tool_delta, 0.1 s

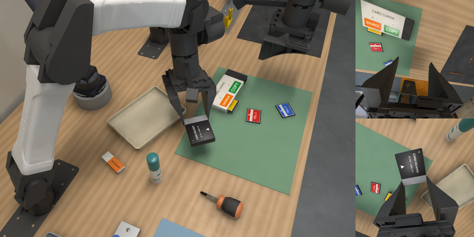R 22 542 413, 8 96 -28, -97 2 -22, 54. L 208 504 609, -4 100 2, 41 0 91, 75. Camera 1417, -3 80 60, 100 3 0

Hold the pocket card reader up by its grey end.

R494506490505502485490
